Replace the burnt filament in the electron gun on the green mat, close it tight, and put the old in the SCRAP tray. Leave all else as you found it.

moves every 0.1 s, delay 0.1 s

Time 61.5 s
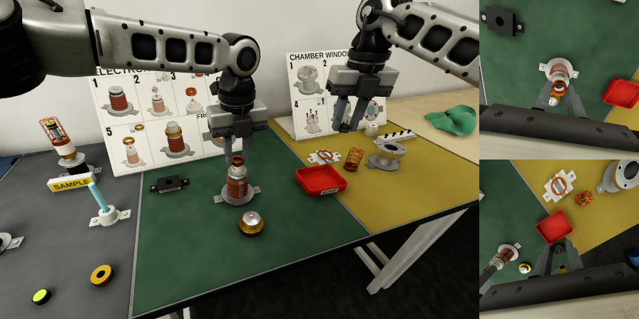C536 R559558355500600500600500490027e587523291 L498573344500600500596500529028e438507306 E505537

L500504500
L500505500
L500505500
L500503500
hold
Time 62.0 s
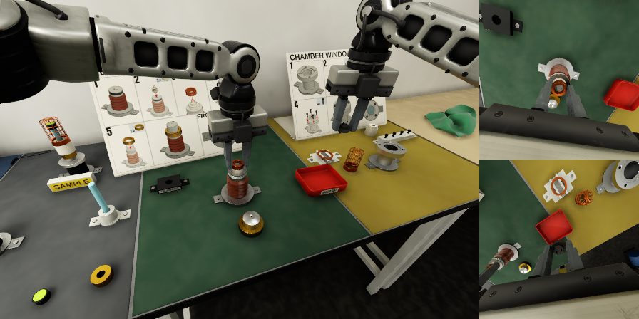C536 R559558355500600500600500490027e587523291 L498576344500600500596500529028e438509307 E505537

hold
L500500500500500500526
hold
hold
hold
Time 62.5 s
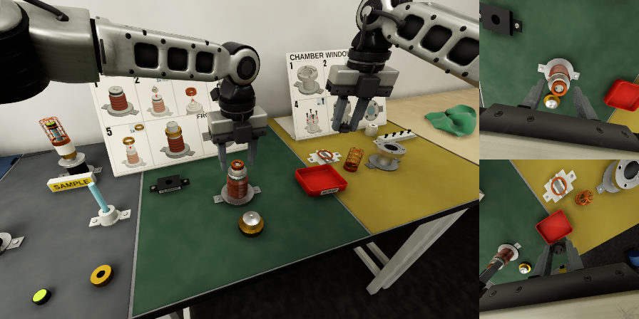C536 R559558355500600500600500490027e587523291 L498576344500600500596500529054e438509307 E505537

L500499500
L500490500
L500481499
L502476494
L504476487e499484493
L507484477500498500500
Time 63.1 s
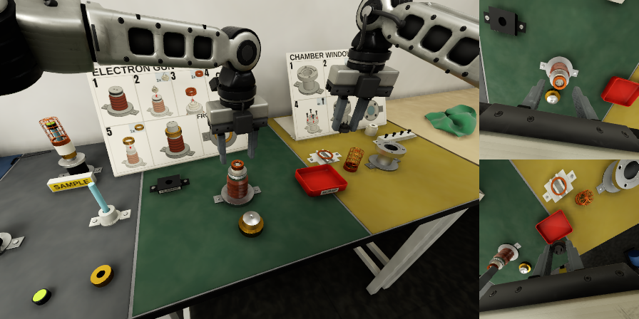C536 R559558355500600500600500490027e587523291 L499569343500600500596500529054e437506306 E505537

L510495469499495500500
L512504465499493500500
L512510464500492500500
L510520469500491500500e503495498
L507530477500491500500e506501501
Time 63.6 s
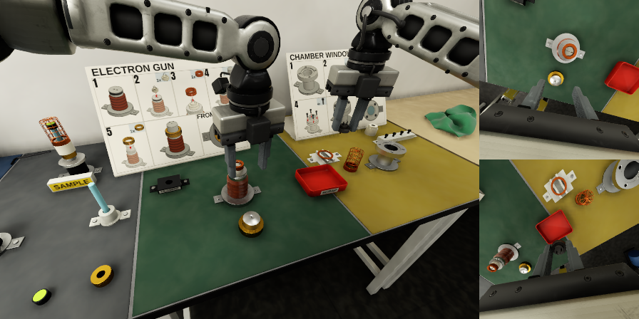C536 R559558355500600499600500490027e587523291 L504567327500600500592500538054e437500303 E505537

L503537488499491500500e506509505
L501539496499491500500e506513507
L500532500500492500500
L500522500500494499500
L500511500
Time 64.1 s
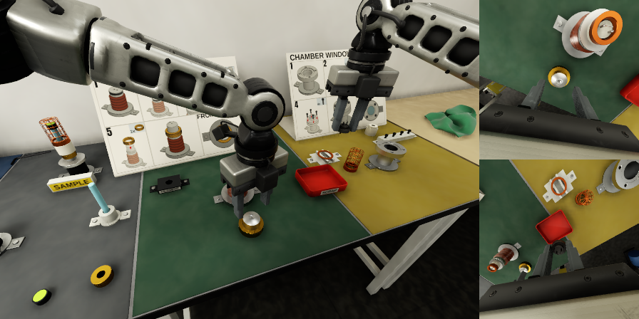C536 R559558355500600500600500490027e587523291 L505586320500600500585501553054e440504305 E505537

L500503500500499500500
hold
hold
L500507500
L500514500
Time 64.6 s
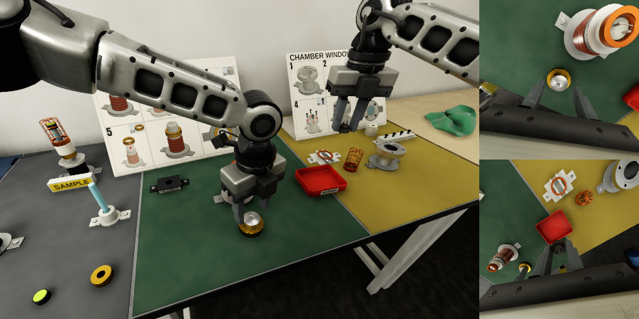C536 R559558355500600500600500490027e587523291 L505588320500600500583500556054e441505305 E505537

L500516500
L500514500
L500508500
hold
hold
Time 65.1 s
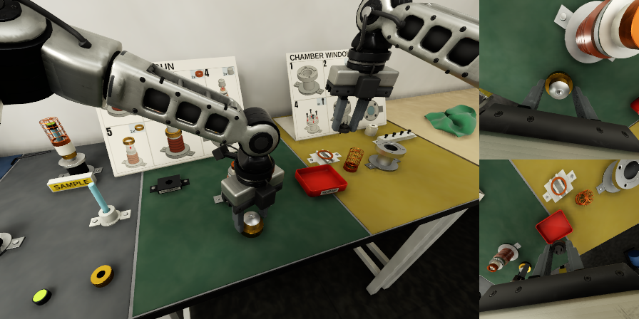C536 R559558355500600500600500490027e587523291 L505595320500600500583500556054e442509307 E505537

hold
hold
L500500500500500500474
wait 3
L500496500500499500500
L500489500500498500500
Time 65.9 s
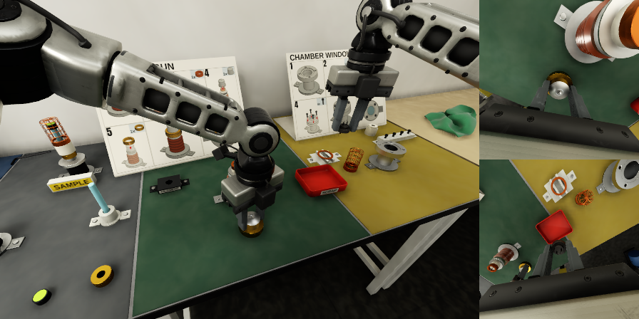C536 R559558355500600500600500490027e587523291 L505595320500600500583500556037e442509307 E505537

L500478500500496500500
L500467500500494500500e496481492
L500459500500493500500e496477489
L501453500500493500500
L500452501500492500500
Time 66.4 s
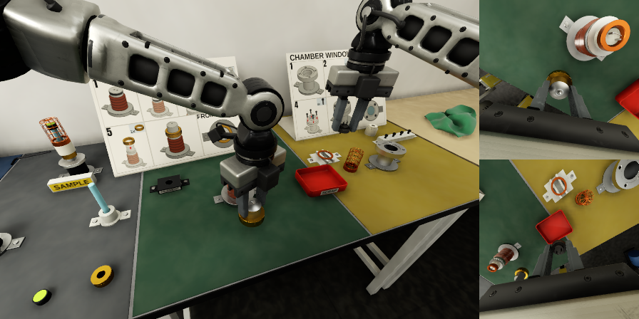C536 R559558355500600500600500490027e587523291 L505582320500600500578500563037e440501304 E505537

L499455502500493500500
L497463509500493500500
L494471520500493500500
L491481529500493500500e501498499
L488491536500493500500e503503502
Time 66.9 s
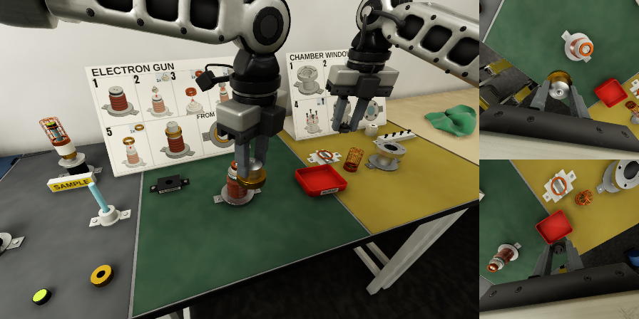C536 R559558355500600500600500490027e587523291 L504561323500600500569500572037e437494299 E505537

L488498536501493500500
L489504533501493500500
L492510525500493501500
L496518515500493501500
L498521507501494500500
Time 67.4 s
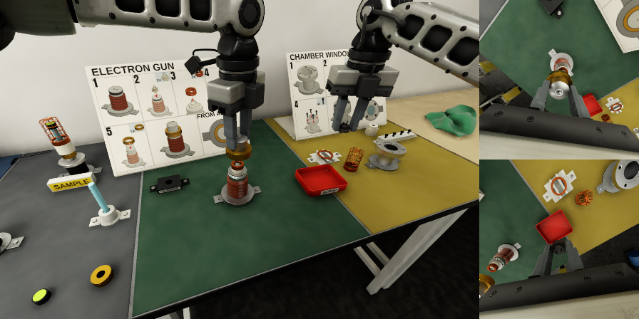C536 R559558355500600500600500490027e587522291 L499559342500600499558500582037e439498302 E505537

L499518502501495500500
L500512500500496500500
hold
hold
hold
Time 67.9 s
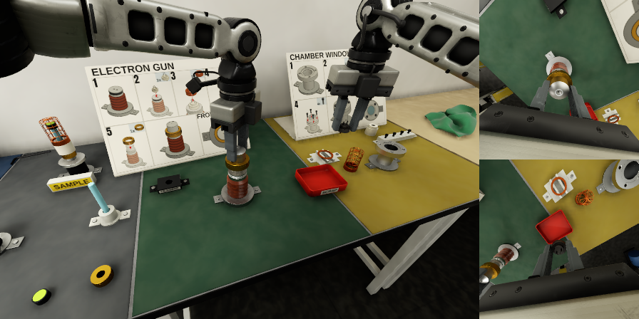C536 R559558355500600500600500490027e587522291 L498568344500600500551500586037e439502304 E505537

L500499500
L500500500
L500502500
L500503500
L499504500
L500504500e500500500
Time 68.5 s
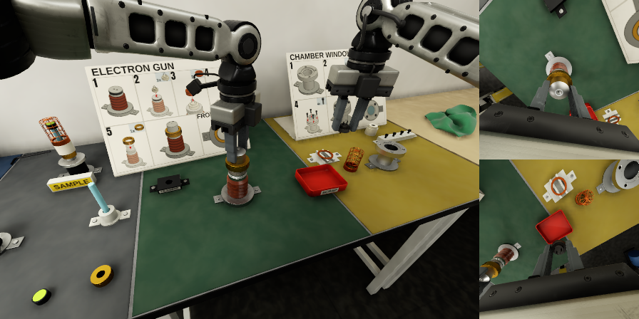C536 R559558355500600500600500490027e587522291 L498569344500600500551500586037e440502304 E505537

L500504500e501499500
L500504499e501499500
L500505499
L500504500
L500504500
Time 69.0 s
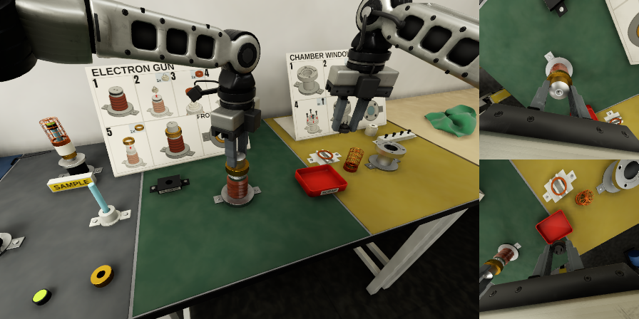C536 R559558355500600500600500490027e587523291 L498572344500600500551500586037e440503304 E505537

L500504500
L500504500
L500504500
hold
hold
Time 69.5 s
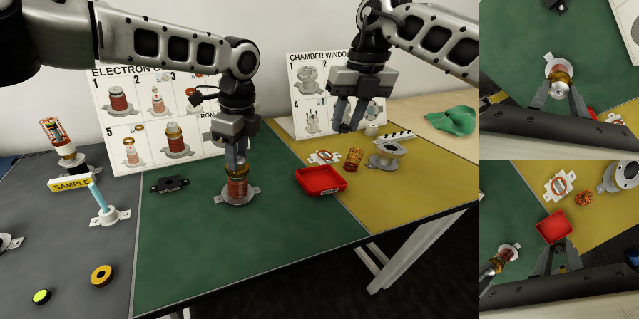C536 R559558355500600500600500490027e587523291 L498574344500600500551500586037e440504305 E505537

L500501500500500500529
hold
hold
hold
L500501500
L500505500
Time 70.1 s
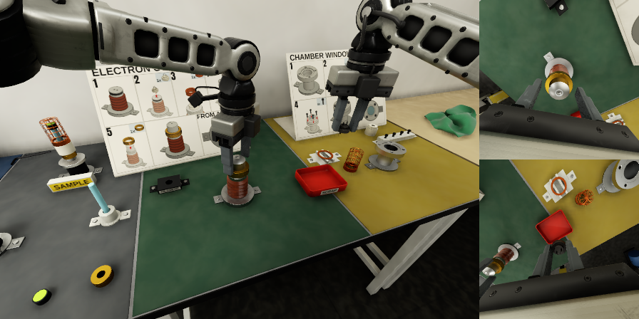C536 R559558355500600500600500490027e587523291 L498574344500600500551500586066e440504305 E505537

L500509500
L500511500
L500510500
hold
L500501499
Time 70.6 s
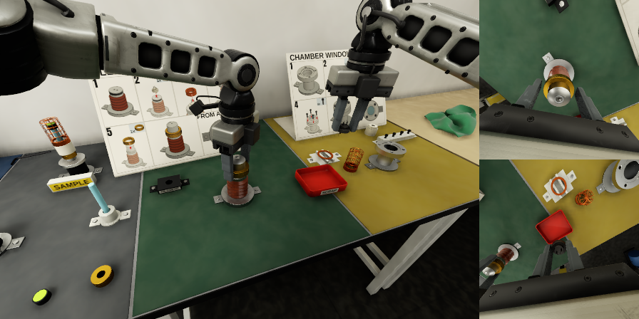C536 R559558355500600500600500490027e587523291 L498579344500600500551500586066e440506306 E505537

hold
L500500500
L500500501500500500476
hold
hold
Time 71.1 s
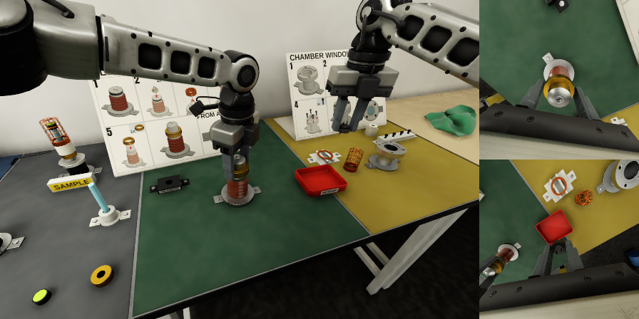C536 R559558355500600500600500490027e587523291 L498579344500600500551500586054e440506306 E505537

hold
L500500500500504500500
L500500500500523500500
L500500500500544500500e496505501
L500500500500553499500
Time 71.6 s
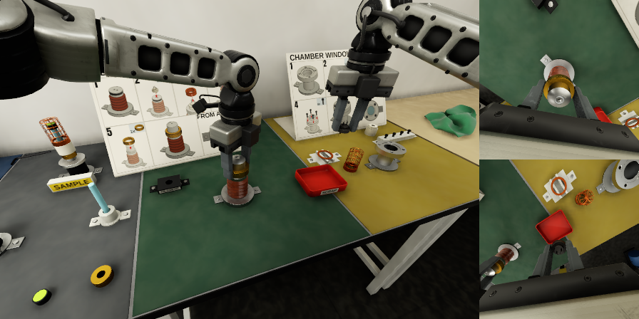C536 R559558355500600500600500490027e587523291 L498579344500600500570500571054e439507306 E505537

L500500500500554499500
L500500500500554500500e496507502
L500500499500554500500
L500500499500555500500
L500500499500552500500e498506502
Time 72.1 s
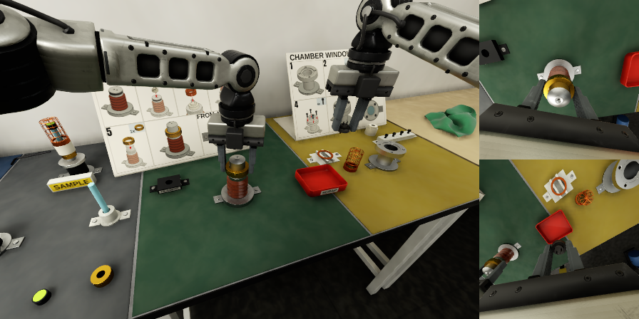C536 R559558355500600500600500490027e587523291 L498579344500600500597500477054e437512308 E505537

L500500499500539500500
L500500499500526500500
L499500499500519500500
L499500500500518500500
L499500500499518500500
